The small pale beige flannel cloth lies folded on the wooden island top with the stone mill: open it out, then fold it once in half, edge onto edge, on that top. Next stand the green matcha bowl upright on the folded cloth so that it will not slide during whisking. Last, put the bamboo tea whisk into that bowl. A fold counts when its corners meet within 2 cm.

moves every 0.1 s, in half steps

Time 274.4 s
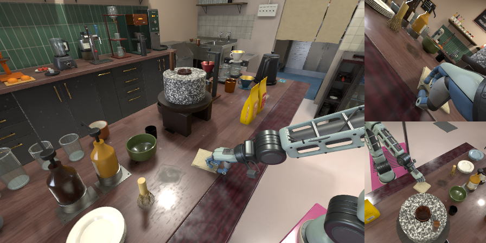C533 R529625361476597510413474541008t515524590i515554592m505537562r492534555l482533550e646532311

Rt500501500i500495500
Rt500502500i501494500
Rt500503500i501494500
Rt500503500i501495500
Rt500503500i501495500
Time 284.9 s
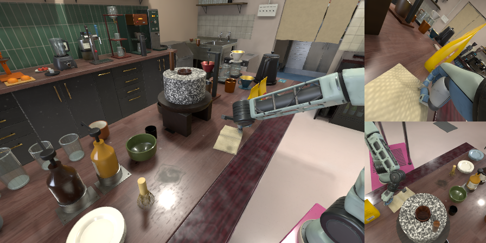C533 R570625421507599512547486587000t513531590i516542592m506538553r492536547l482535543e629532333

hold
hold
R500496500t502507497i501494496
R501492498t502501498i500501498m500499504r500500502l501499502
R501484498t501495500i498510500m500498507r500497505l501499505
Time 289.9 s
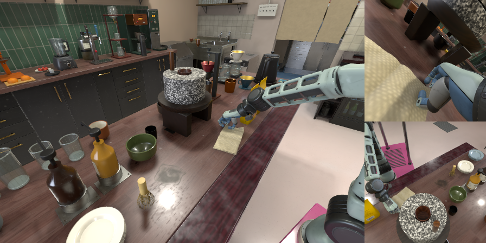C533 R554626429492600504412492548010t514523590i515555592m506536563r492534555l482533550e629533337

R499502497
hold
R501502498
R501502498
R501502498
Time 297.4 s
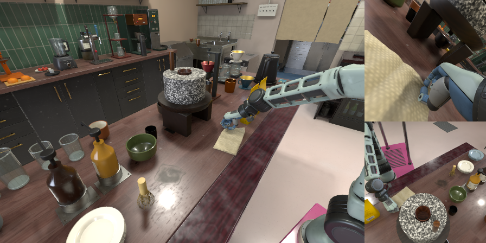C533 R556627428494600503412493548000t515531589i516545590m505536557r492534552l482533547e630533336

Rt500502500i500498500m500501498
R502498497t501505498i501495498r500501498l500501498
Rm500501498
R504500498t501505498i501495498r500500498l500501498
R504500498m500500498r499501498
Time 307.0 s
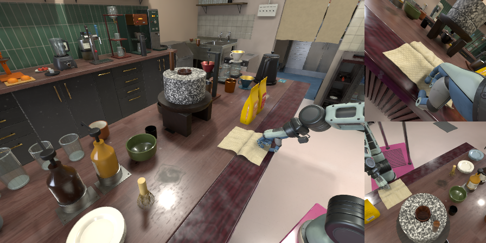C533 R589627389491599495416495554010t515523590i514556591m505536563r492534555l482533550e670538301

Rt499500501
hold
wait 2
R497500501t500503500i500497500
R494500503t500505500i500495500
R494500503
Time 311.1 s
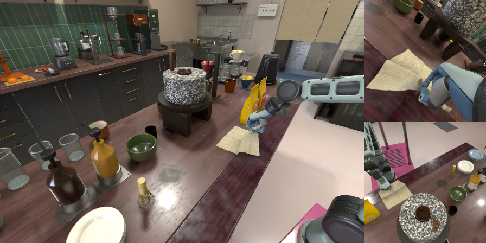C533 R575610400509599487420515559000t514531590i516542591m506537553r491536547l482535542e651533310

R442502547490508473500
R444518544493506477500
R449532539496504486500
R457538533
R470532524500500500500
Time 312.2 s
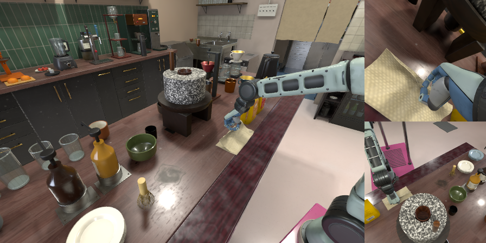C533 R559620414524595481427531561000t514531590i516542591m506537553r491536547l482535542e631532333

hold
R492504502497500498500
R483512506494500494500
R478516510495500492500
R478514510494500494500
R480512507
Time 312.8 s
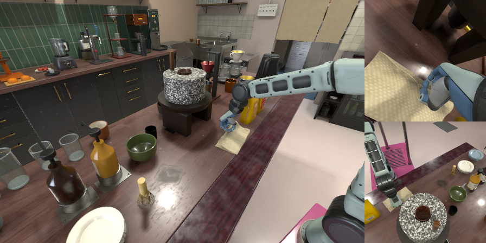C533 R555623416528593476428537559000t514531590i516542591m506537553r491536547l482535542e626533339

R483510506
R489504503
hold
hold
hold
R501496498t501506497i501495497m500500501r500500501l500500501
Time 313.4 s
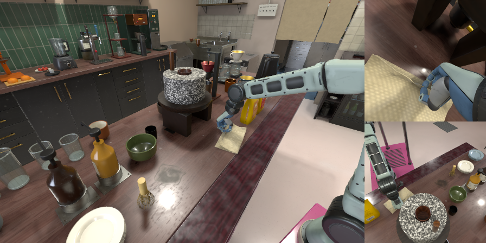C533 R552625418528593476428537559000t514531590i516542591m506537553r491536547l482535542e624534342

R501492498t501500499i500502499m500500504l501498502
R501482498t501493501i499511500m500499508r500499505l501499504
R501472498t500491500i498514500m500500506r500498507l500499504
R503458495503500502500t500491501i498512501m500500503
R502448492508500507500t500495500m499500503r500499504
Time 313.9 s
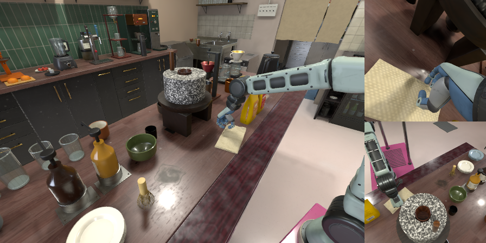C533 R552617417527594477428535560011t514523591i514556592m506537560r491534554l482533547e625533340

R504446486514498515500t500498500i500502500l500500501
R505454484517498519500l501500501
R504466486513500517500m500500501
R502478489511500513500l500500501
R501488494l500500501
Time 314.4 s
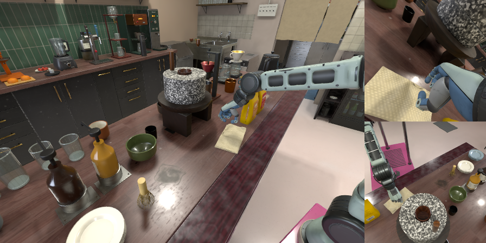C533 R552608415514598489424518562012t514522591i514557591m505536562r491533555l482533548e634532329

Rl500500501
R501498498
Rl500500501
hold
Rt500498504i500503505m500500504
Rt500490511i500513512m499504519
Rt501478514i501525513m499524537
Rt500474509i505526507m500546537
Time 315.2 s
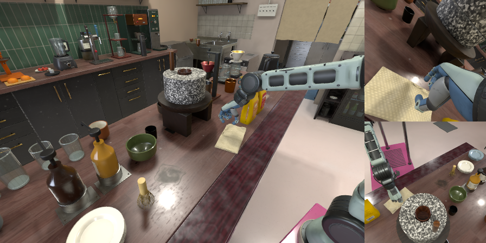C533 R552608415514598489424518562031t515512601i514572604m504540582r491533555l482533550e634532329

Rt499478502i504517501m501544523
Rt498488499i504507499m501531507
Rt498494499m501515500
hold
hold
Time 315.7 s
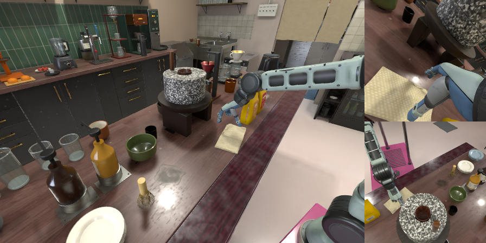C533 R552608415514598489424518562080t513490603i520589604m505588605r491533555l482533550e634532329

R488492486502500504500t500504501i500496501m500496500
R471488471504498505500t500511501i500488501m500488500
R454482456505498508500t500512501i500487501m500488500
R441478447507498511500t500512500i500489500m500488500
R432474439509496512500t500511500i500490500m500488500
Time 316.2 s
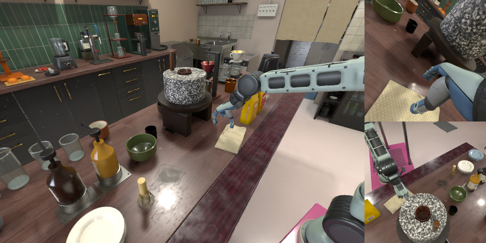C533 R542605406508599494422510562061t513502605i520575606m505576605r491533555l482533550e636532326

R428474437509496512500t500512500i500490500m500488500
R424476436511496513500t500503500i500501500m500499500
R420478439511496513500t500507499i500499499m500499499r500501499l501500500
R418480442509496512500t500502500i500496500m500496500r500501500
R417484448509496512500t500504500i500496500m500495500
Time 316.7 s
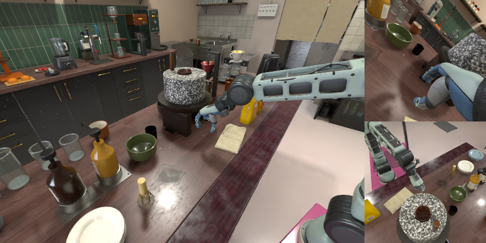C533 R520599390497600503419496559042t513513604i520568605m505567605r491534555l482533550e634532325

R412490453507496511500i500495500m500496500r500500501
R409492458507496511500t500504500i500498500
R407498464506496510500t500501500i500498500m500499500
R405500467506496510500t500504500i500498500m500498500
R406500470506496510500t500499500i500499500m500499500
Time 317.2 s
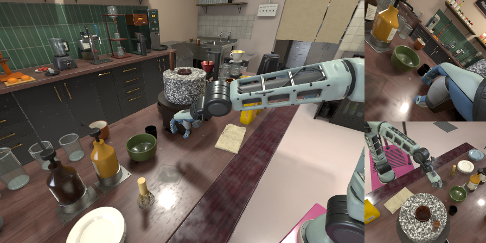C533 R494598380487599509418484555034t513516605i520563606m505563605r491534556l482533550e621533333

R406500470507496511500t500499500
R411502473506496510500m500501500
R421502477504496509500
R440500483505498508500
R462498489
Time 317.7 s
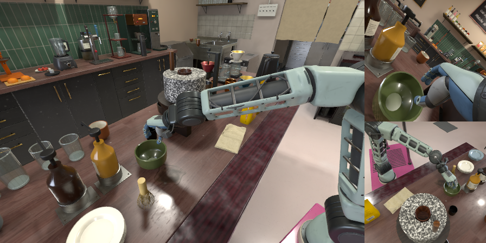C533 R471599374479597513418475552035t513515605i520563606m505563605r491534556l482533550e605538338

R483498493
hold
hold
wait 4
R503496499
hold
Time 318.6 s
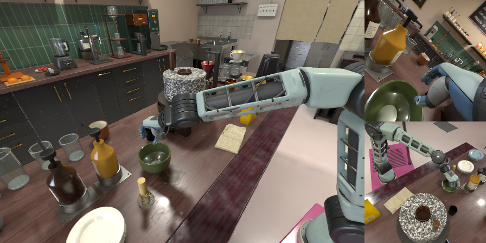C533 R469599373479597513418475552035t513515605i520563606m505563605r491534556l482533550e603538339

hold
hold
R517498487502498501500
R533500471
R549500457
R560502450
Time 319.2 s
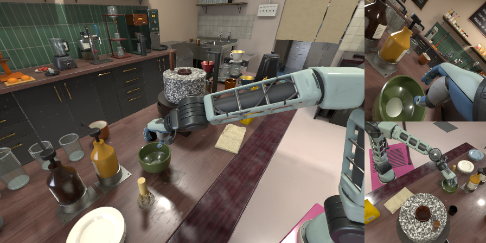C533 R475599368478597514418474551035t513515605i520563606m505563605r491534556l482533550e609536335

R557512450
R547526460
R527542474500500500500
R512550488
R502550497
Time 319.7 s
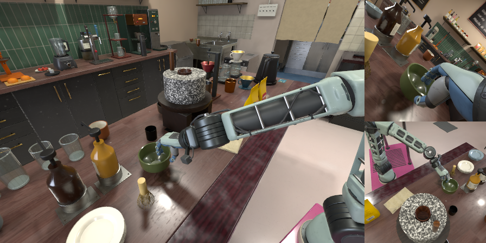C533 R485608359478596514418474551035t513515605i520563606m505563605r491534556l482533550e616534330

R500538500
R500520500
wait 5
R501498498
hold
hold
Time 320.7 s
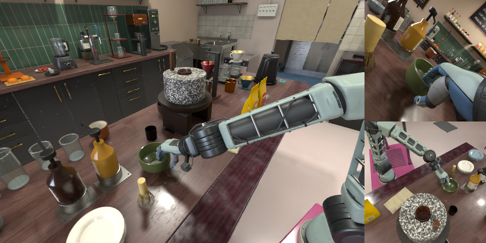C533 R485613359478597514418474551035t513515605i520563606m505563605r491534556l482533550e614534331

Rt500505500i500494500m500495500
hold
Rt500505500i500494500m500495500
Rt500505500i500494500m500495500
Rt500504500i500494500m500495500
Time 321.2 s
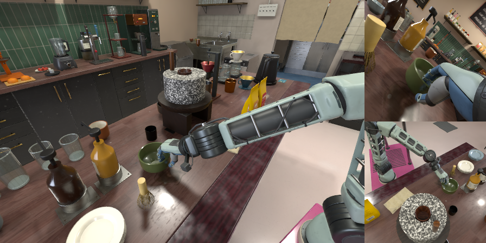C533 R485613359478597514418474551021t513522605i520555606m505557605r491534556l482533550e614534331

Rt500504500i500494500m500495500
Rt500504500i500494500m500495500
Rt500504500i500494500m500495500
Rt500505500i500494500m500495500
Rt500505500i500493500m500495500
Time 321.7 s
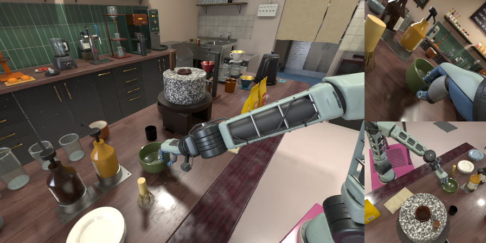C533 R485613359478597514418474551007t513528605i520546606m505549605r491534556l482533550e614534331

Rt500505500m500495500
Rt500505500m500495500
Rt500502500
R501498498t501515494i498491496m499494496r500500499
Rt503529485i496485493m499488492r500500497l500500498
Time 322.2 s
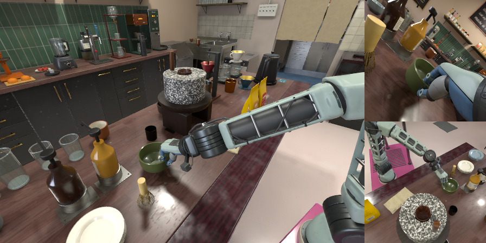C533 R484613359478597514418474551000t513531605i520542605m505545605r492534555l482533550e614534331

Rt506537476i494480489m498483488
Rt506536478
Ri495479489r500500498l501500498
Rr500500498
Rm498483489r500500498l501500498
hold
Rr500500498l500500498
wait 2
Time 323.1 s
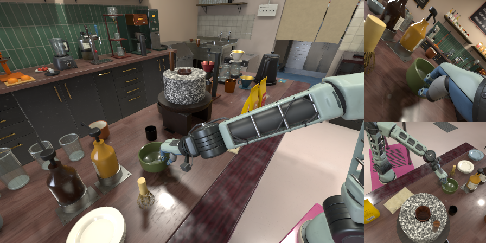C533 R485613359478597514418474551000t512532604i520542606m505545605r492534550l482534545e614534331

R501476498r500501498l500501498
R501456498
R505442499
R512438503
R528442507
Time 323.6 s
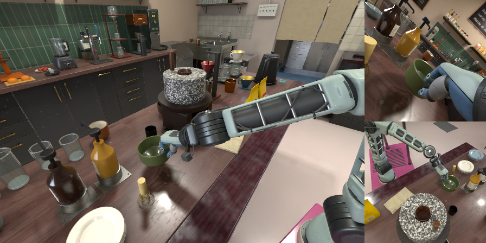C533 R485603359478597514418474551000t511532604i520542606m505545605r492534548l482535543e618533329

R549452515t508535479r500501499l500501500
R573468522501500503500
R588484529
R593492532
R593492532
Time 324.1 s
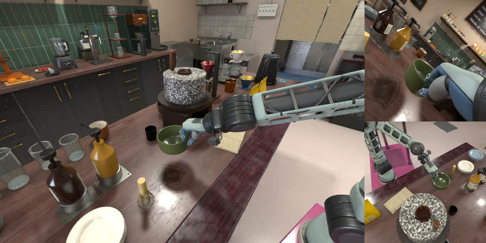C533 R505596366477596514418473551000t512532604i520542606m505545605r492535547l482535543e637532322

R594492534
R591494535500500500500
R590494540
R588494543
R588496547
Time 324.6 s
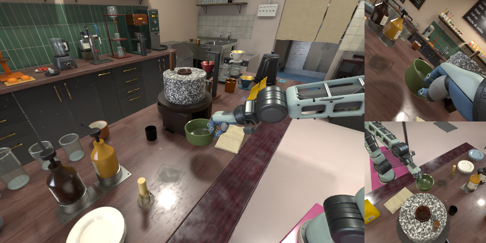C533 R530595377477596514418473551000t512532604i520542606m505545605r492535547l482535543e657533316

R585498548
R582498551500500500500
R581500555e561514522
R579500558
R578500557
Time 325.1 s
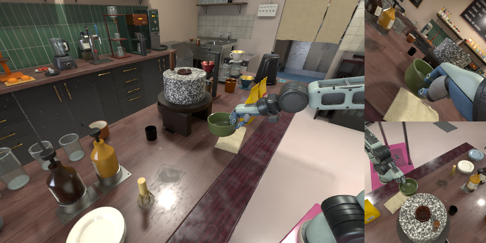C533 R553595391477596514418473551000t512532604i520542606m505545605r492535547l482535543e674537320

R571504553
R563512547
R541526529
R518538513500500500500
R507540504
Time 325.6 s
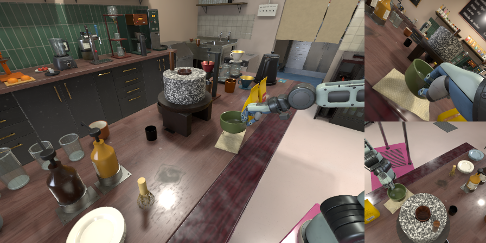C533 R567602402477596514418473551000t512532604i520542606m505545605r492535547l482535543e683540325

R501534498
R499518497
hold
R501496498
hold
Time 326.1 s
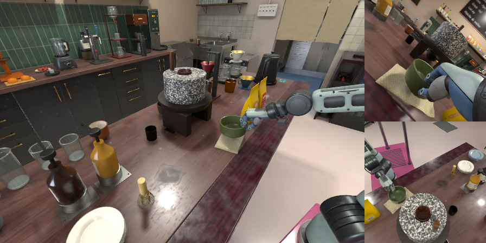C533 R567607402478596514418474551000t512532604i520542606m505545605r492535547l482535543e682540326

hold
R499500497
R499502497
R499504497
R501504498
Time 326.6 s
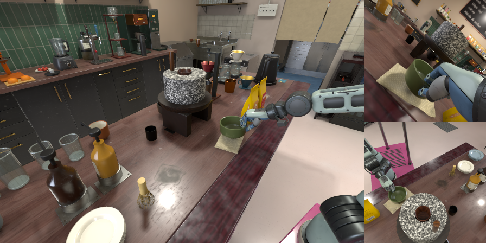C533 R567608402477596514418474551000t512532604i520542606m505545605r492535547l482535543e682540326

R501504498t508535479i494479488r499501500
R501502498
R499502497
R498504499
R498504499
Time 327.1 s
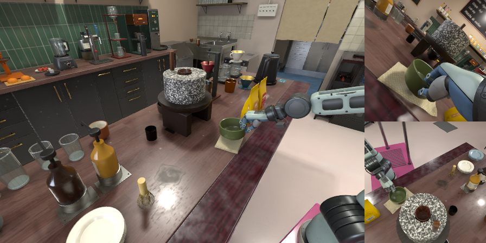C533 R567610402478596514418474551000t512532604i520542605m505545605r491536547l482536543e681539326

R501502498
R501502498
R499504497
R499504497
R501504498
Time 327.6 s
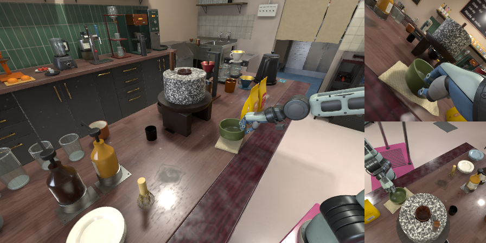C533 R567611402477596514418474551000t512532604i520542605m505545605r491536547l482536543e681539327

R501504498
R499504497
R499506497
R501506498
R501496498
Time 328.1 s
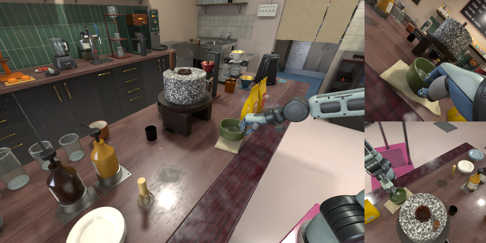C533 R567613402477596514418473551000t512532604i520542605m505545605r491536547l482536543e681539327

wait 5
Rt508534480i494480489m499484490
Rt504518493i497490496m500492496
Rt500499500i500501500m500500501
R499496497t500498500i500501500m500501500
R499490497t500498500i500503500m499503500
